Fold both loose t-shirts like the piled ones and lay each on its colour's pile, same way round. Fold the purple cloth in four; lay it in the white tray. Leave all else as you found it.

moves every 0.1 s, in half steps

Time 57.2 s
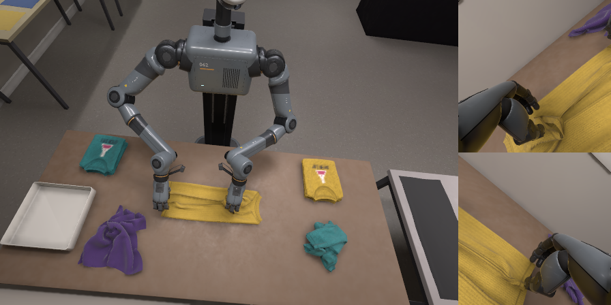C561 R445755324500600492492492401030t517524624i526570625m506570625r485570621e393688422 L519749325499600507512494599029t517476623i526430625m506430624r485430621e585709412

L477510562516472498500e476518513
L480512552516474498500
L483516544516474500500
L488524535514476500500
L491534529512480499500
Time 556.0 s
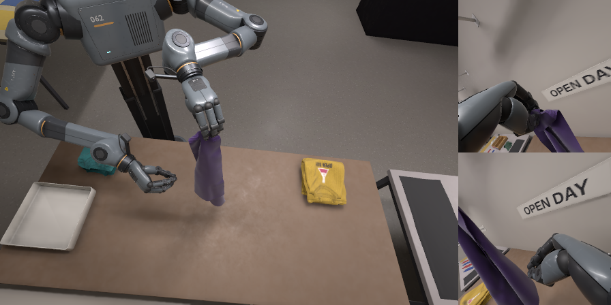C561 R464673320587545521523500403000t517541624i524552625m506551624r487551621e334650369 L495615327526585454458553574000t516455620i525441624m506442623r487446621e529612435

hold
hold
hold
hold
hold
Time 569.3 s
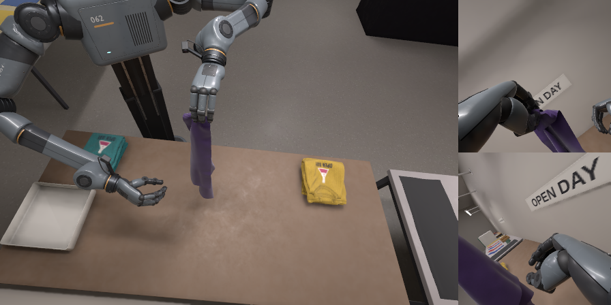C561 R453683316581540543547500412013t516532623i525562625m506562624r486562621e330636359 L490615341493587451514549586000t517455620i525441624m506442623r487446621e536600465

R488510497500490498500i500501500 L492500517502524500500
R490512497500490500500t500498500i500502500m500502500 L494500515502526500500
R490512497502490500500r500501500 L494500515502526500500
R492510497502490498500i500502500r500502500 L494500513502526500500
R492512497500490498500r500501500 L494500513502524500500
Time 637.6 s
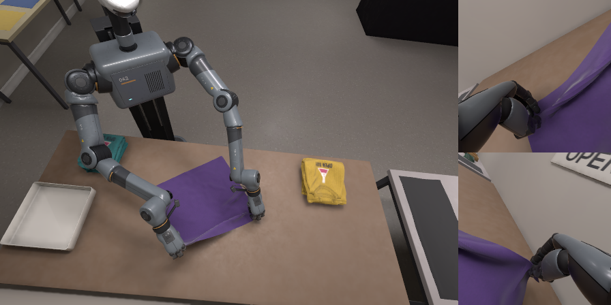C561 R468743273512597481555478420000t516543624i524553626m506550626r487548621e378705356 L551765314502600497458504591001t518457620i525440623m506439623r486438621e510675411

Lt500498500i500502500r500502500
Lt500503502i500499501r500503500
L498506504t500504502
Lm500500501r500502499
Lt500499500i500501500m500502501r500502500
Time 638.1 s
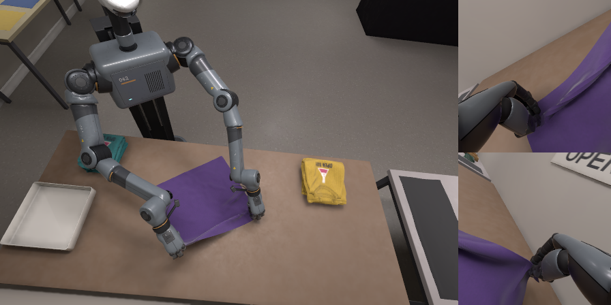C561 R468743273513597481555478420000t516543624i524553626m506550626r487548621e378705356 L551765315502600496458504591001t518458621i525441623m506440623r486442621e510675411

L498506504t499500500
Lt500495498i500504499m500503500
L498506504t501491497i500506498m500503499r500501500
Lt501493498i500505499
Lt501496499i500503499m500501500r500502500
Lt501495498i500505499m500501500
Lt501492497i499506498m500502500
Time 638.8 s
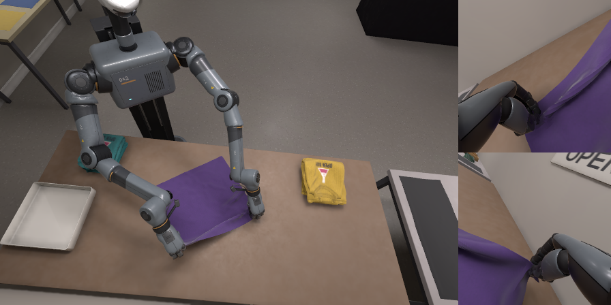C561 R468743273513597481555478420000t516543624i524553626m506550626r487548621e378705356 L551765315502600497458504591000t518454620i524444623m506444623r487445621e511675411

Lt502489495i499508497m500503499
Lt502485493i499511496m500504499r500501500
Lt503485493m500504499
Lt503485493
Li499512495m500504498r500501500
Lt503485492m500505498r500502500
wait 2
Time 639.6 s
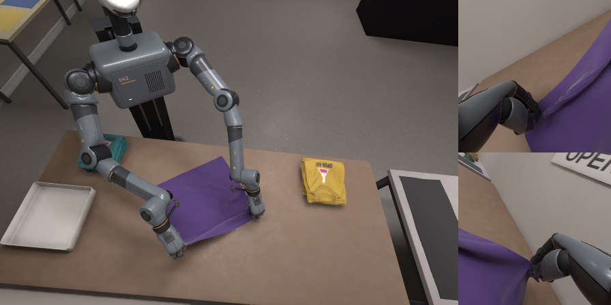C561 R468743273513597481555478420000t516543624i524553626m506550626r487548621e378705356 L551765315502600496458504591000t517451619i524444623m506446623r487447621e511675411

L506502503495498495500t503487494i499511496m500504499e514506514
L502502504489500493500t502496499i499506499m500501500r500497500
L489506507487502494500t500510503i500498501m500495501r499493500e530514540
L489502509484502496500t500512504i500498501m500495501r499494500e531528546
L493500507t500516503i501492501m500491501r499492500e520520533
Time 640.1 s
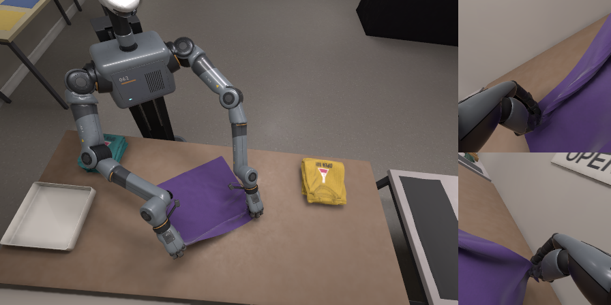C561 R469743273513597481555478420000t516543624i524553626m506550626r487548621e378705356 L550766316507599488459514590000t517457621i524443624m506443624r486442621e517678419

L497502508500500502500t500511503i500496501m500496501r500498500e507496507
L495504505506500503500t499515501i501494500m500494500r499494500e499482492
L497506506506500503500t499511501i500500499m500499500r500499500e495482487
L498506502t499516501i501495500m500494500r499494500e496496498
L502502500498500500500i500498500m500498500r500498500e503512506
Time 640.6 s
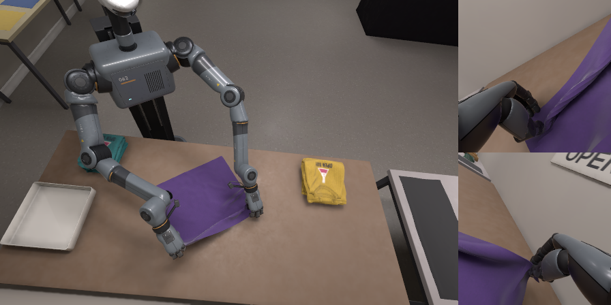C561 R468743272513597481555478420000t516543624i524553626m506550626r487548621e378705356 L550765317506599489459512590016t517470623i525437624m506437624r486436621e518675419

L504504498t500516500i501493500m500493500r499493500e500512504
L505504495t500511500i500497500m500498500r500498500e493504495
L503506492t500513499i501493500m500493500r499493500e489502489
L503504492t500509500i500496500m500496500r500496500
L503506494502500500500t500513499i501492500m500492500r499491500
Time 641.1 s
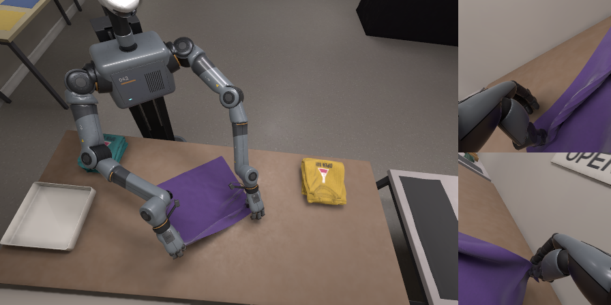C561 R468743273512597481555478420000t516543624i524553626m506550626r487548621e378705356 L550765315506599488459513590039t517485623i526429625m506429624r485429621e517675417

L502508496504500500500t500508500m500495500r500495500
L500514498508500503500t500508500i500495500m500495500r500495500
L502512498510500503500t500505500e462486459
L509510495510500501500t500503501e463506470
L502512496510500503500t500501501e470520480
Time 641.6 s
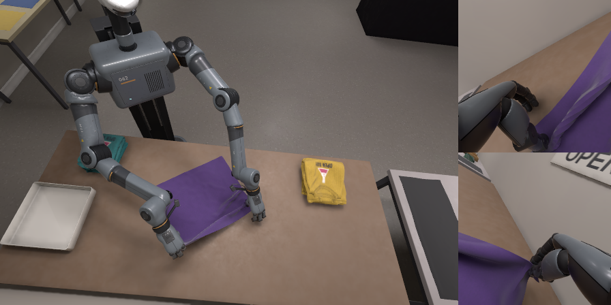C561 R468743273513597481555477420000t516543624i524553626m506550626r487548621e378705356 L552764314504600494458507591056t517494623i526422625m506421624r485421621e510673410

L496514502t499497501e483514490
Lt500496501e493510493
L498512502502500500500t500495501
Lt500495500
Lt501495500
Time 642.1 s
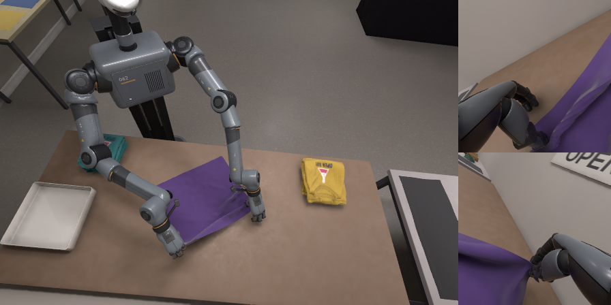C561 R468743273513597481555477420000t516543624i524553626m506550626r487548621e378705356 L551765314502600498458503591053t516491624i526422625m506421624r485421621e508674409

Lt501494500
Lt501493500
L502510496496500498500t501494500i500502500m500503500r500503500
L505508495495498495500t501494500
L505508495492496497500t501494500i500505500m500505500r500505500
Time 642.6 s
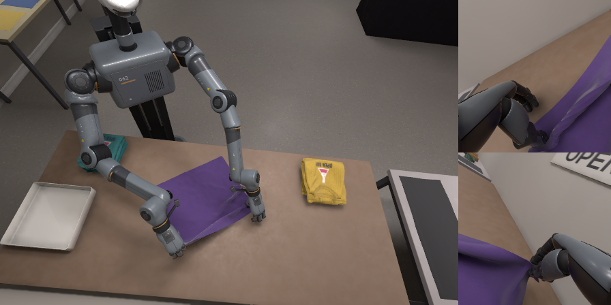C561 R468743273513597481555477420000t516543624i524553626m506550626r487548621e378705356 L551764314503600496457505590047t516487624i526423625m506424624r485424621e508673408

L505510495492498497500
L505512495494498497500t500495500i500505500m500505500r500505500e500514504
L505512495494498497500t500495500i500504500e505520511
L505510495496498500500t501495500e503518508
L504508496498498500500t501495500m500501500e500512502
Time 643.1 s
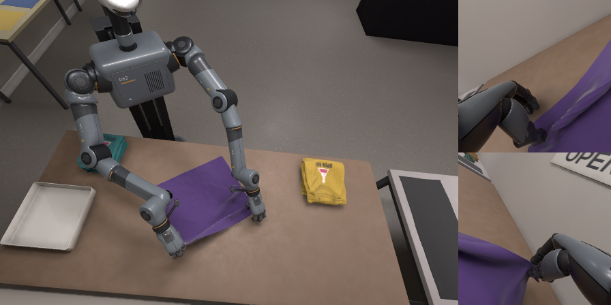C561 R468743273513597481555477420000t516543624i524553626m506550626r487548621e378705356 L552764313504600492456509589037t516483624i526430625m506429624r485429621e509673409

L502502496502498500500t501494500i500499500e496506496
L502496496504498502500t500499500i500500501r500501500e493500495
L500490498506498503500t500499500i500501500r500502500
L498490502504498502500i500501500m500499500r500501500
L495494505504498502500t500501500i500497500m500496500r500496500
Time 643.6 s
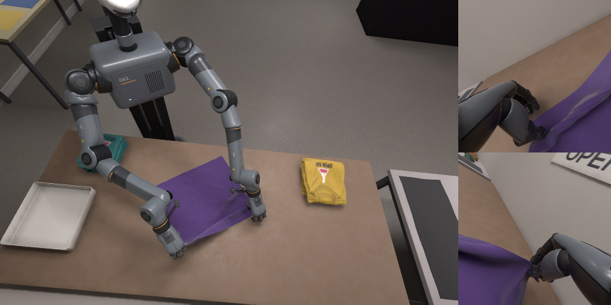C561 R468743272512597481555478420000t516543624i524553626m506550626r487548621e378705356 L552763313502600496454504588034t517480624i526430625m506429624r485430621e508672408

L495498507504498500500t500503500i501493500m500494500r499493500e509494507
L495500505502498500500t500502500i500495500m500496500r500495500
L496504504t500502500i500496500m500497500r500496500
L498506502
L500512502502500500500i500499500e498522504
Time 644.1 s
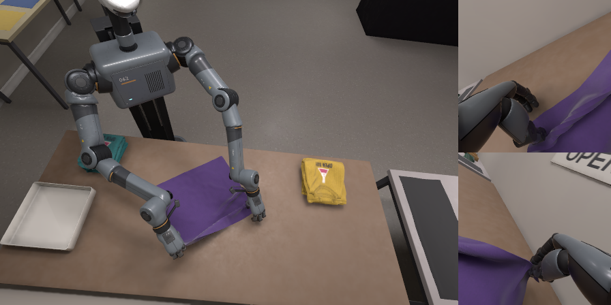C561 R469743272512597481555478420000t516543624i524553626m506550626r487548621e378705356 L551764314502600498453503588043t517483624i526423625m506423624r485423621e509671409

L500516502t500501500
hold
hold
L500508500
hold
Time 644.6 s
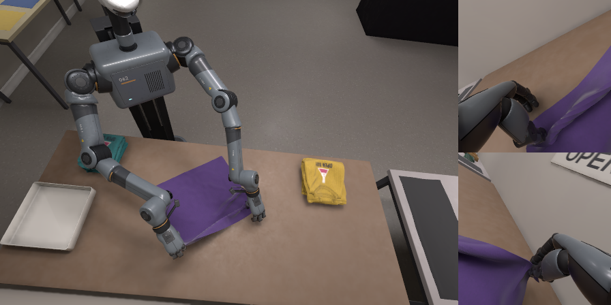C561 R468743273513597481555478420000t516543624i524553626m506550626r487548621e378705356 L551765314502600499453502588043t517483623i526423625m506423624r485423621e509674409

hold
hold
L500494500t500502500
L500482500i500499500m500499500r500499500e518484514
L500468500498502500500
L493466507498504500500t500502500i500498500m500498500r500498500
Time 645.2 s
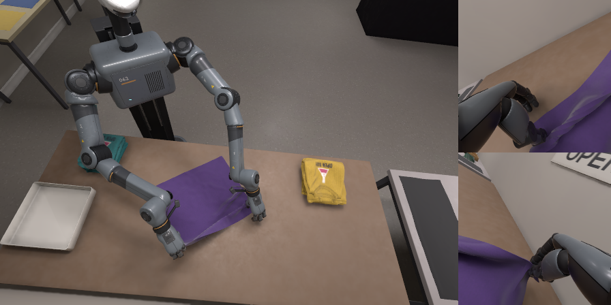C561 R469743272512597481555478420000t516543624i524553626m506550626r487548621e378705356 L551762315502600499453502588045t517485623i526423625m506422625r485422621e512671411

L481472522498504500500t500501500e542464535
L470486537500504500500t500501500e548474550
L472498535m500499500e537488545
L479510526498502502500e521498527
L488520517e509508511
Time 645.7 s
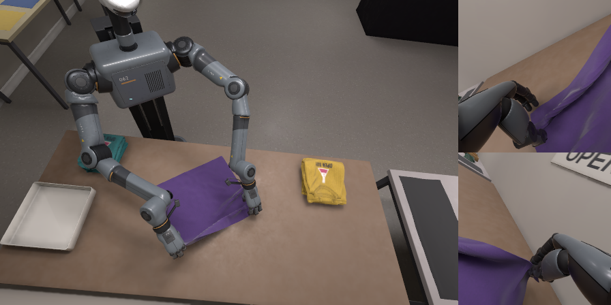C561 R469743273512597481555478420000t516543624i524553626m506550626r487548621e378705356 L545759321502600498455503589048t517486623i526421625m506421625r485421621e522665421

L495528509e500516504
L496526502e494520497
L498522500e494520497
L500516502
L500512502
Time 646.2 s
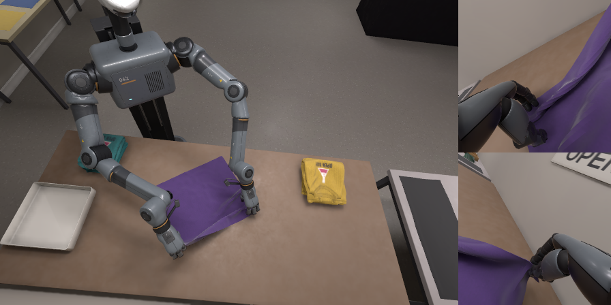C561 R469743272512597481555478420000t516543624i524553626m506550626r487548621e378705356 L544766323502600498456503590048t517486623i526421625m506420625r485421621e521670421

hold
hold
hold
hold
L500506500t500503500i500497500m500498500r500497500
Lm500497500
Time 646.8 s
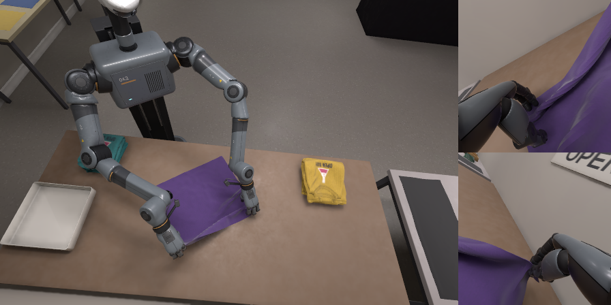C561 R468743273512597481555478420000t516543624i524553626m506550626r487548621e378705356 L544766323502600498456503590050t517487623i527420625m506420624r484419621e521670421

L502506500t500507500i501494500m500493500r499494500
L502506500t500508501m500493500
Lt500508500m500494500
hold
Lt501503500m500501500
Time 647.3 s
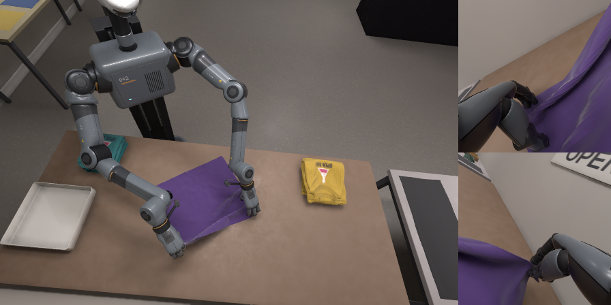C561 R468743273513597481555478420000t516543624i524553626m506550626r487548621e378705356 L544766323502600498456503590065t516495623i527415625m506412624r484414621e520670420

Lt501497500i500501500m500501500r500505500
Lt501491500i500504500m500502500
Lt501486500i500506500m500503500
Lt501486500i500506500m500504500
Lt500491500r500502500
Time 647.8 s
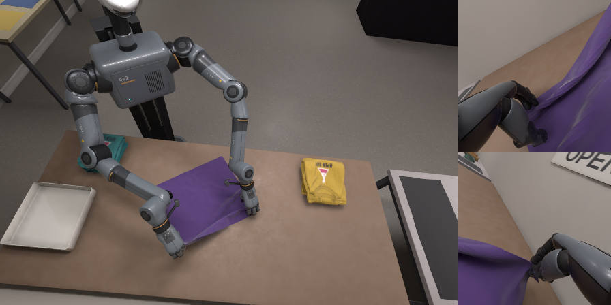C561 R468743273513597481555477420000t516543624i524553626m506550626r487548621e378705356 L544766323502600498456503590049t517484624i526421625m506416624r484419621e521670420

Lt500498500i500499500m500501500r500499500
Lt500507500i501494500m500497500r500495500
Lt500512500i501491500m500495500r499492500
Lt500512500
Lt500511500
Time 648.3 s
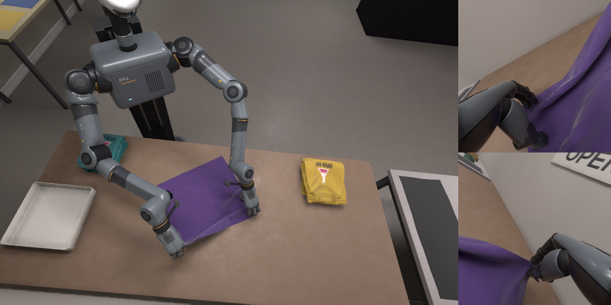C561 R468743273513597481555478420000t516543624i524553626m506550626r487548621e378705356 L544766323502600498455503590063t517492624i527413625m506412624r484412621e520670420

Lt500508500
L500506500t500506500
Lt500506500i500497500m500497501r500497500
Lt501505500m500496501
Lt501505500i500496500m500494501r500496500
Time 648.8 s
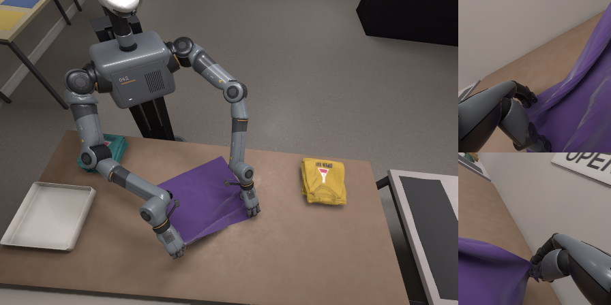C561 R468743273513597481555478420000t516543624i524553626m506550626r487548621e378705356 L544766322502600498456503590075t517501624i528410625m506410625r484409621e520670420

L502506500t501505499i500496500m500492500r500496500
Lt500505499i500495500m500491500r500495500
Lt500505499i500495499m500491499r500495500
Lt500504500i500496500m500493500
L502506502500500500500t500505500i500496500m500493500r500496500
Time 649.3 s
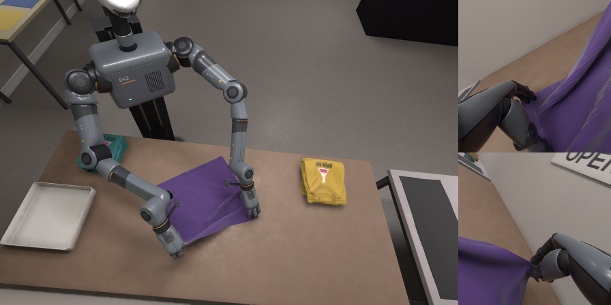C561 R468743273512597481555478420000t516543624i524553626m506550626r487548621e378705356 L544766322502600497456503590091t517508623i528402625m506398624r483403622e520671420

L502506500m500495500
hold
Lt500499500i500501500r500501499
Lt500493502i500503501m500502501r500504499
Lt500488503i500505501m500504501
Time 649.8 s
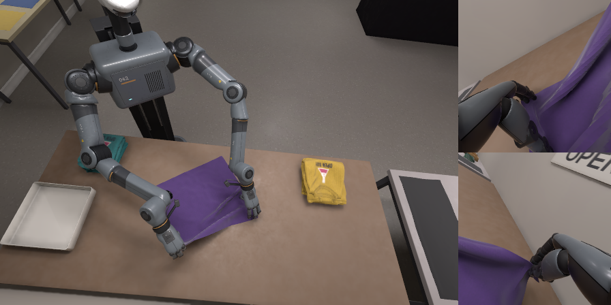C561 R468743273513597481555478420000t516543624i524553626m506550626r487548621e378705356 L545766322502600497456503590093t517508623i528402625m506396625r483403621e520671420

Lt500488503i500505501r500502500
Lt500488502i500504500m500504500
Lt500487502i500504501m500504500
Lt500487501i500504500
Lt500493500i500501500r500501500
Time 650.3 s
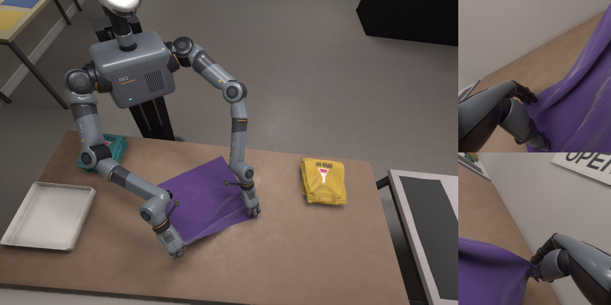C561 R468743273513597481555477420000t516543624i524553626m506550626r487548621e378705356 L544766322502600498456503590075t516497625i527410626m506402625r483404621e520670420

Lt501498500i500499499m500499500
Lt501501500m500499500r500502500
Lt501502500i500498500r500502500
Li500498500
L500508500t500502499
L502498498t500503499i500498499r500499500
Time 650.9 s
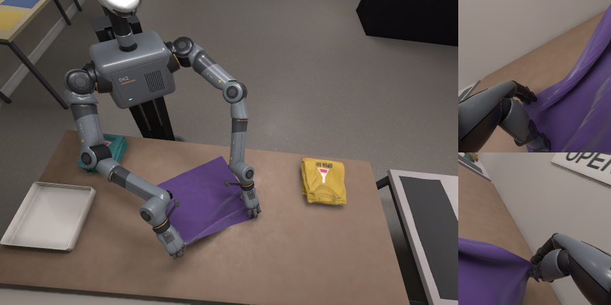C561 R468743273513597481555478420000t516543624i524553626m506550626r487548621e378705356 L545766322502600498456503590078t516498625i528407626m506401625r483407621e520670420

L504488496498502500500t500505499i500497499m500502500r500496500
L507480491t501500500i500499500m500501500r500501500
L505478489498504500500t501492501i500504501m500503500
L503486488t501481501i499511501m500505500
L505494491500504498500t500500499i500502499m500504499r500502500
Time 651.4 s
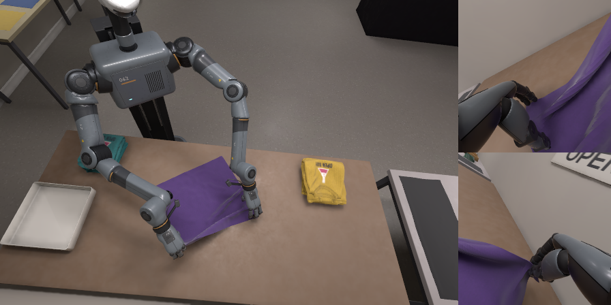C561 R468743273512597481555478420000t516543624i524553626m506550626r487548621e378705356 L546762320502600497458504591070t517493625i528410626m506404625r483407621e520668419

L507498491t500505499i500500499m500504500
L505498489500502500500t500502499i500499500r500504500
L505498489500502500500t500487499i500507500m500505500
L505498491500504500500t500498500i500504500r500505500
L505498491t500501500i500503500m500505500
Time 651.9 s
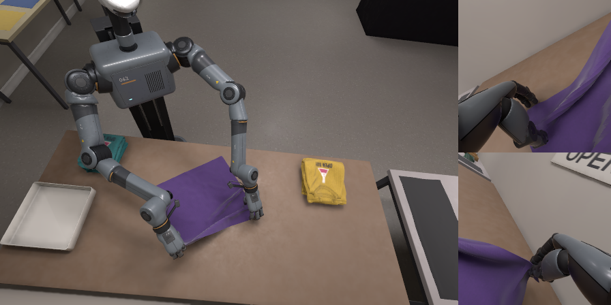C561 R469743272512597481555478420000t516543624i524553626m506550626r487548621e378705356 L547761317502600497460504592058t517488624i527415625m506411625r484412621e517668415

L505498491500502500500t500498500i500501500m500501500r501505500
L503500490500504500500t500485499i500506500m500503500
L503500490t500499500i500504500m500505500r500504500
L505502491500502500500t500501500i500504500r500504500
L505502491500504498500t500502500i500503500m500505500r500505500
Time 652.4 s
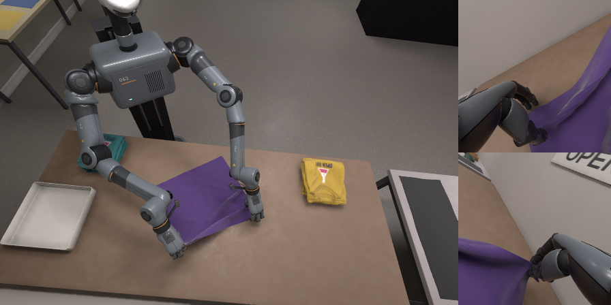C561 R469743272512597481555478420000t516543624i524553626m506550626r487548621e378705356 L548761314502600497463504593051t517486624i527419625m506417625r484418621e514670412

L505508489m500505500
L503516490500502500500t500495499i500504499m500502499
L500520496t500487498i499508499m500504499r500505500
L500518498500502500500t500501500i500500499m500501500r500500501
L500512500i500497501r500499500
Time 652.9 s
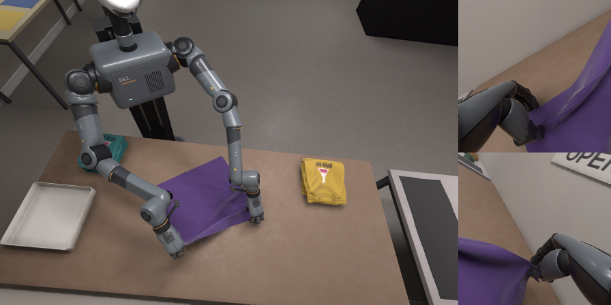C561 R469743272512597481555478420000t516543624i524553626m506550626r487548621e378705356 L549765312502600497465504594037t517478623i526426624m506422624r485424621e509677410

L502508502500500500500i500496501
hold
L500506500t499504500
hold
hold
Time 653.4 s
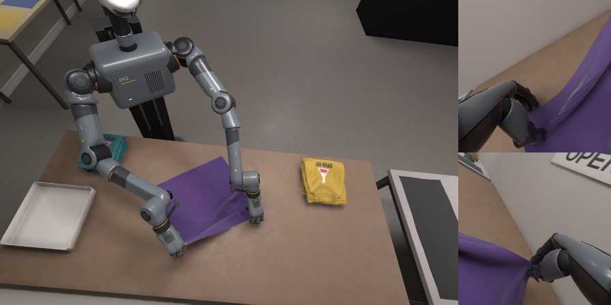C561 R468743273513597481555478420000t516543624i524553626m506550626r487548621e378705356 L549765312502600497465504594045t517484623i526422625m506421624r485422621e508678410

Lt500503500
L500506502
Lt500500501i500502499m500502500r500502500
L500506502502500500500t500497500i500503499m500501500r501506500
L498506504504500502500t501491499i500506499m500502499
L498506504504500502500t501482497i499509499m500504499r500504500
L500506504t502482497i499510499m500505499r500503500
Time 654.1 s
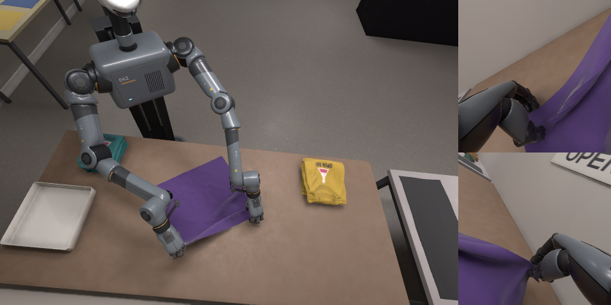C561 R468743273513597481555478420000t516543624i524553626m506550626r487548621e378705356 L549765313501600499465501594033t517476622i526429624m506424624r485427621e507679410

L500504504t500503501i500499501m500503501r500500501
L497504506t500501501i500501500m500501501r500504500
L497504508502500500500t500491498i500506499m500504500r500505500
L497506508t501481494i499512497m500506499
L497504508t501484495m500506499r500503500
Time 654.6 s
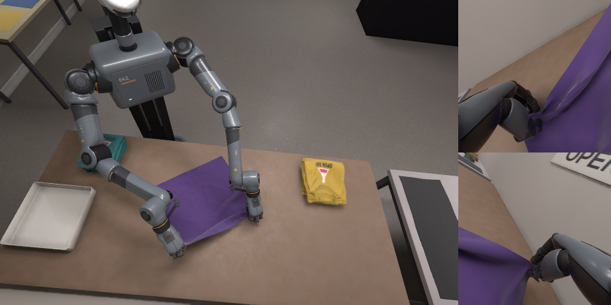C561 R468743273513597481555478420000t516543624i524553626m506550626r487548621e378705356 L549766314501600499465501594012t518462620i525438623m506430623r486433621e509677411

Lt501494499m500504500r500503500
L500502504t500503502i500500501r500503500
Lt500506503i500499501m500500501r500503500
Lt499507503m500500501r500503500
Lt499506502i500499501r500503500
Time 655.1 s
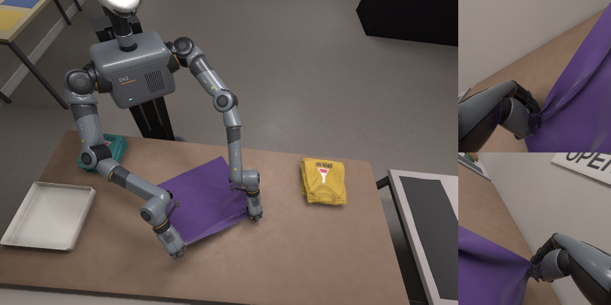C561 R468743273512597481555478420000t516543624i524553626m506550626r487548621e378705356 L548766315501600499465501594009t518462621i525439623m506433623r486437621e510676411

Lt499505502i500498501
hold
Lt500504501r500501500
hold
Lr500501500
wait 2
L504504502495498495500t499503501i500499501m500500501
L500506504491498495500t499504501m500501501r500496500
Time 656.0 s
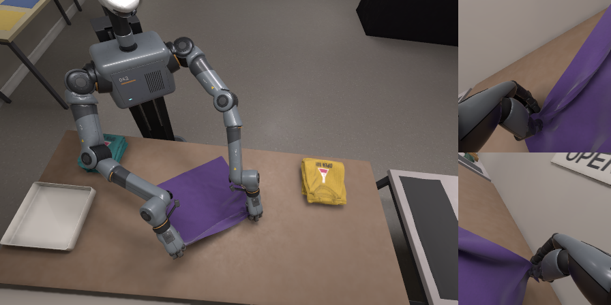C561 R468743273513597481555478420000t516543624i524553626m506550626r487548621e378705356 L549765314502600498465503594015t518467623i525437624m506433624r486440621e511675411

L497508508490500497500t499501500m500499500r500499500
L497508508490500499500t500495499i500503499m500502499r500501500
L497508508t501487496i499508497m500504498
L497508506496502500500t502480493i499512496m500506498
L498506502496502500500t503480492i499512496m500506498
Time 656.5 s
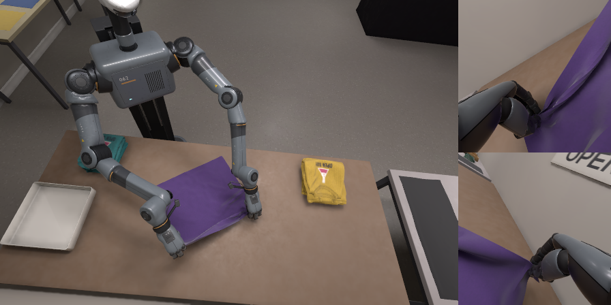C561 R469743273512597481555478420000t516543624i524553626m506550626r487548621e378705356 L548766316504600492465509593002t517457620i525441623m506437623r486440621e516675416

L500502502496500500500i499511496m500505499r500501500
Lt503485494i499512496m500505499
L502502504496500500500t503485493i499513495m500505499r500502500
Lt503484493i499514495r500502500
Lm500505498r500502500
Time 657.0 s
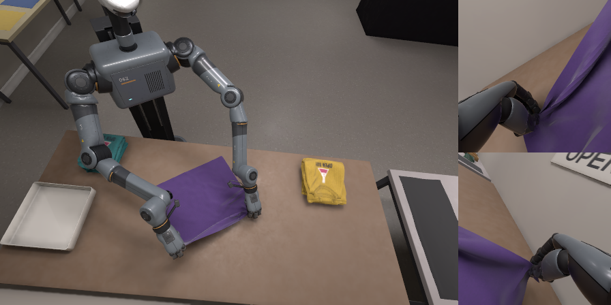C561 R468743273512597481555478420000t516543624i524553626m506550626r487548621e378705356 L548766316505599489466512593000t517454620i525441624m506439623r486442621e518677420

Li499515494r500502500
Lt503484492m500506498
Li499516494
Lr500501500
hold
Lt503483492
L500502500
R500500500 L500496502
R498498500 L500490502m500506498r500501500
R498496502 L502482502498500500500i499516494
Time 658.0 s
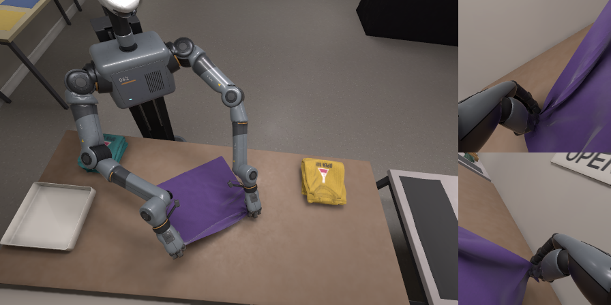C561 R468743272512597481555478420000t516543624i524553626m506550626r487548621e377705356 L548765316505599489465512593000t516454620i525442624m506441623r487445621e519677420

R496496504500502500500 L500474502496500498500t504483492
R493494505 L498470504
R493492505 L498470504500498500500t504482491i499515494
R491490505502502500500 L498470504r500501500
R491488505 L498474504
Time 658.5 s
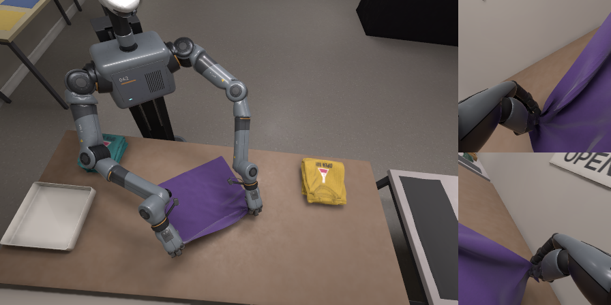C561 R467741274512598482554478419000t516543624i524553626m506550626r487548621e376706356 L548758317506599488464514592000t516453620i524444624m506441623r487446621e523672424

R491488505502502502500 L498478504m500506497
R495492505 L500484504500498500500
R498494504 L500492502
Lm500506498
hold
